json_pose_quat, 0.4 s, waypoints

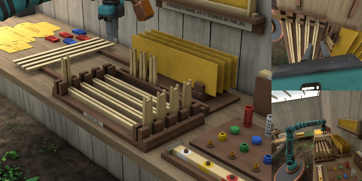R 769 -109 1026, 0 0 -100, 100 10 0, 26. Base. Camera -499 -1037 1550, 76 50 -43, 54 -84 -2
{"arm": {"position": [0.769, -0.109, 1.026], "rotation": [0.001, 0.671, 0.741, 0.002], "gripper": 0.026}, "base": [0.000, 0.000, 0.000]}

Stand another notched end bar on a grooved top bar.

{"arm": {"position": [0.830, -0.153, 0.997], "rotation": [0.000, 0.801, 0.599, 0.001]}, "base": [0.001, 0.000, 0.000]}
